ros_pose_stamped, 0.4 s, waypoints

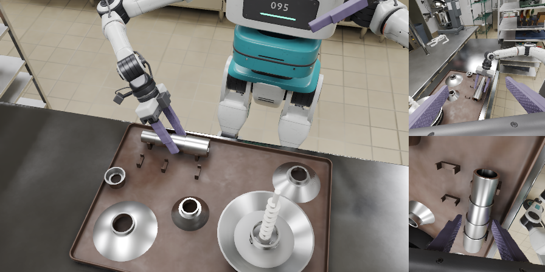R 465 -199 41, 16 51 -84, -97 -8 -24, 68. L 307 71 451, 42 -76 -49, -88 -48 -1, 128. Camera 1084 95 948, -58 -20 -79, -31 95 -1
right_pose: {position: {x: 0.4650, y: -0.1995, z: 0.0411}, orientation: {x: -0.726, y: 0.628, z: 0.111, w: 0.258}}
right_gripper: {position: 0.0677}
left_pose: {position: {x: 0.3073, y: 0.0707, z: 0.4512}, orientation: {x: 0.742, y: -0.441, z: 0.436, w: 0.255}}
left_gripper: {position: 0.1280}

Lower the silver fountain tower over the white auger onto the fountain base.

right_pose: {position: {x: 0.4660, y: -0.1970, z: 0.0372}, orientation: {x: -0.726, y: 0.628, z: 0.110, w: 0.258}}
right_gripper: {position: 0.0287}
left_pose: {position: {x: 0.3074, y: 0.0707, z: 0.4511}, orientation: {x: 0.742, y: -0.441, z: 0.436, w: 0.256}}
